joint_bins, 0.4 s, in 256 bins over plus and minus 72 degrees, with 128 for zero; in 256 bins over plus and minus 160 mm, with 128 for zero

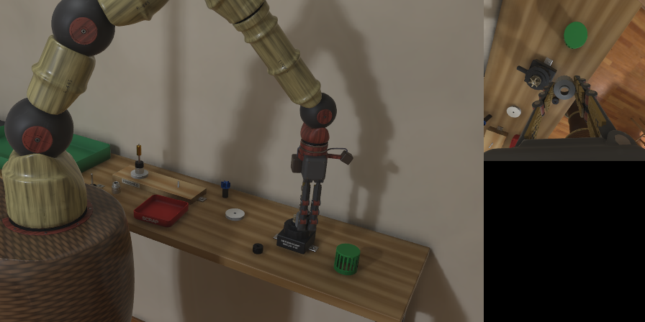R joints 28 25 26 90 1 39 -170, 558 -273 129, 0 1 -100, -63 -78 -1, 43. Torso joints 260. Camera -360 -995 792, 63 66 -41, 74 -67 5

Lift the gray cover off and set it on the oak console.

132 138 133 125 128 117 134 58 128
